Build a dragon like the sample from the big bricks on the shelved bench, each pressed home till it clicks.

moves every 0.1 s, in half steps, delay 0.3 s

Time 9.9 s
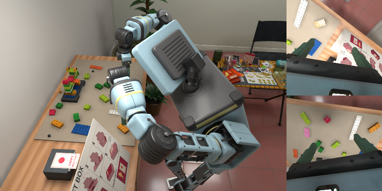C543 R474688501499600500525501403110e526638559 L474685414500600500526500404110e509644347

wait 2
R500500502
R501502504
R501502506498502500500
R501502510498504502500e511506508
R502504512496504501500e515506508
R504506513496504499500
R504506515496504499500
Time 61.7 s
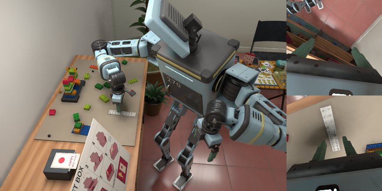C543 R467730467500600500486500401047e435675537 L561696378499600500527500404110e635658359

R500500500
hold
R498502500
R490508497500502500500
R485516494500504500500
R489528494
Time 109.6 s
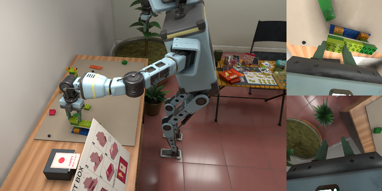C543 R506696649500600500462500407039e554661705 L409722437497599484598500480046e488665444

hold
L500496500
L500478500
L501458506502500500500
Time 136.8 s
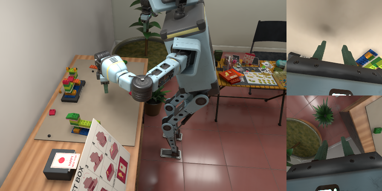C543 R506696649500600500462500407039e554661705 L448717496499600499517499401047e496664436

L564524591500484500500
L565524589502484498500
L563524587502484498500
L561524589500484500500
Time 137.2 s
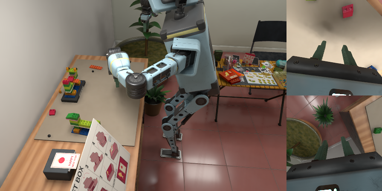C543 R506696649500600500462500407039e554661705 L460722514499600499527499404047e491665441

L559524585500484500500e453514576
L556524580500484500500e458512575
L544526560502484500500
L529532538502488498500
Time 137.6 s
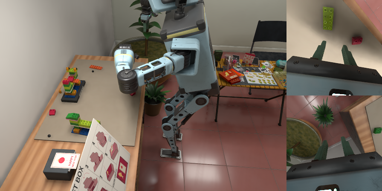C543 R506696648500600500462500407039e554661705 L473727533499600499538499407047e480669455

L512522518500492498500
L503510504500496500500
hold
hold
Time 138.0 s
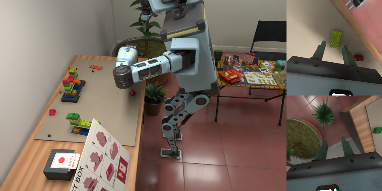C543 R506696649500600500462500407039e554661705 L482733544500600499547500412047e474673468

L499508496
L499516492
L501528492
L500534498
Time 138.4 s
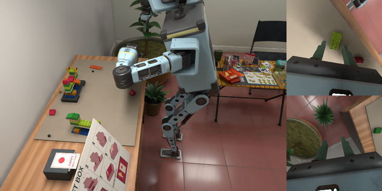C543 R506696649500600500462500407039e554661705 L482734544499600499548500412047e473674468

L500530500
L500518500
L500510500
L500506500
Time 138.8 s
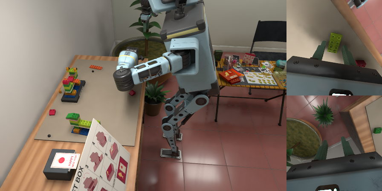C543 R506696649500600500462500407039e554661705 L482740543499600499548500412047e474678468

hold
hold
L500500500500500500473
hold
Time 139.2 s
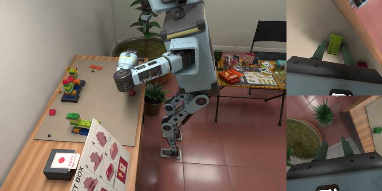C543 R506696649500600500462500407039e554661705 L482742543499600499548500412047e475678468

hold
hold
L498496500
L495478493
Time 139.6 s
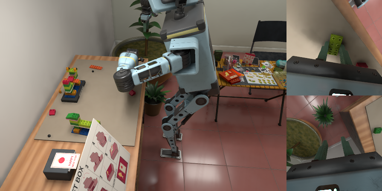C543 R506696649500600500462500407039e554661705 L482742543499600499548500412031e475678468

L486462482
L470458456500492500500
L455464431500484500500e531466432
L445470416500480500500
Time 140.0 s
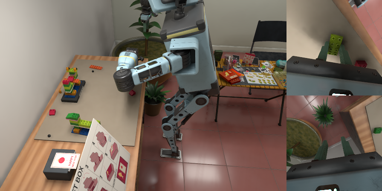C543 R506696649500600500462500407039e554661705 L481739542499600499548500412031e475677467

L441472413500480500500
L441474413498480500500
L439476413498480500500
L441476415500482500500
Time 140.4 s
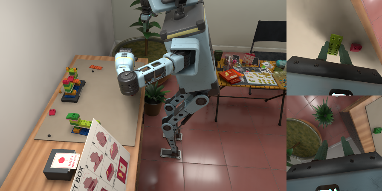C543 R506696649500600500462500407039e554661705 L471731527499600500558500418031e481671454

L441476413500480500500e540482461
L441476413498480500500e535482466
L441476415500480502500e530486474
L441478415500480502500
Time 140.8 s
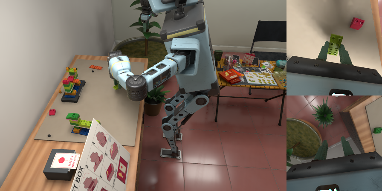C543 R506696649500600500462500407039e554661705 L458726509500600500569500428031e491668441

L441474415500480500500
L441476413498480500500
L441476413498480500500
L441476413500482500500
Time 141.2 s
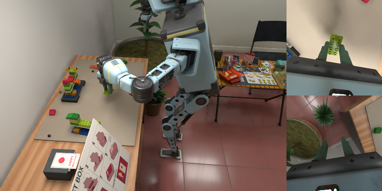C543 R506696649500600500462500407039e554661705 L446720490500600500579500439031e498665435

L441474415500482502500
L443476416498480502500e489486509
L441476415498480500500
L439476415500480500500
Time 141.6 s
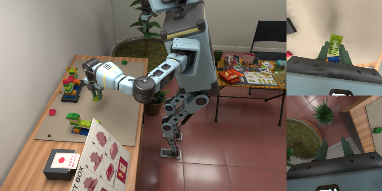C543 R506696649500600500462500407039e554661705 L431714469500600500588500452031e500664433

L441476415500480502500
L444478418498480502500
L449484429498482502500
L463500449498484500500
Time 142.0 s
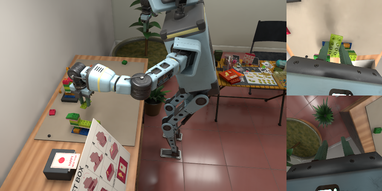C543 R506696649500600500462500407039e554661705 L420710452501600500594499465031e496662436

L476514467498486500500
L488514484
hold
hold
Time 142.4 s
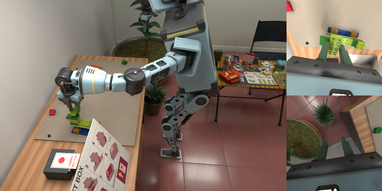C543 R506696649500600500462500407039e554661705 L411708439501600500597499477031e488660444

hold
L502506500500500502500
L504510499
L504512497
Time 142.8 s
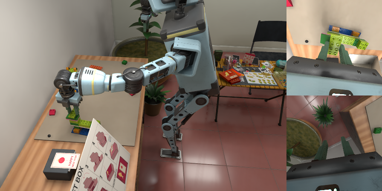C543 R506696649500600500462500407039e554661705 L410709437500600499598499479031e487661446

L502510498
L500508502
L498508502
L498510500
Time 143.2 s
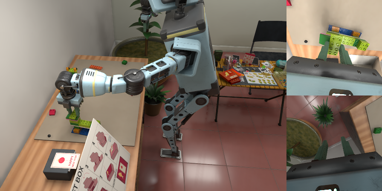C543 R506696649500600500462500407039e554661705 L411711437500600499598500479031e488662444

L500514500
L500522500
L500526500
L500522500
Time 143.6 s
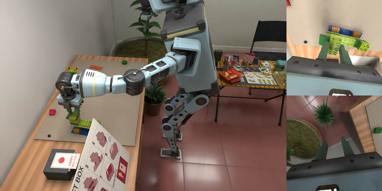C543 R506696649500600500462500407039e554661705 L411712437499600499598500479031e488662445

hold
L500512500
L500504500
L500502500
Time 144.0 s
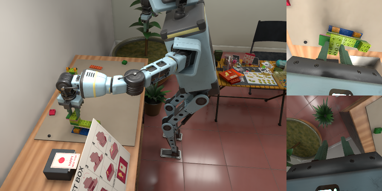C543 R506696649500600500462500407039e554661705 L411713437499600499598501479031e488663444

hold
hold
L500502500500500500510
L500502500500500500509
hold
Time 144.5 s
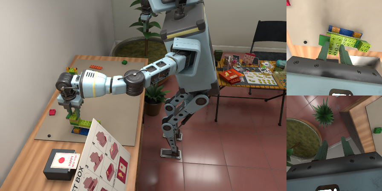C543 R506696649500600500462500407039e554661705 L411713437499600499598501479031e488663444

hold
R498502498500500500508 L502496500
R488510484500502500500 L505480505e505484495
R474522470 L514464514500502500500
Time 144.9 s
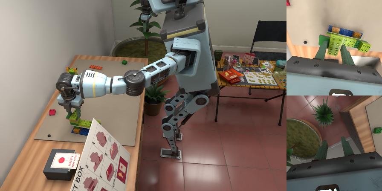C543 R506696649500600500462500407039e554661705 L411713437499600499598501479040e488663444

R458532454500504500500 L536462535500512500500
R449540441500504500500 L557470554500522498500
R445544432500504500500 L568478564500526498500
R441548429 L574482568502528500500
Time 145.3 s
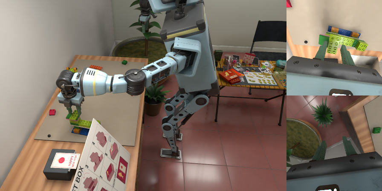C543 R503698645500600500461500408047e549662703 L412709439499600499598501479040e490660442

R439548431500504502500 L575484573502530500500
R441548431500504502500e426518448 L575484573500530498500
R441548429500504502500 L575484573500530498500
R439548429500504502500 L575484573502530498500
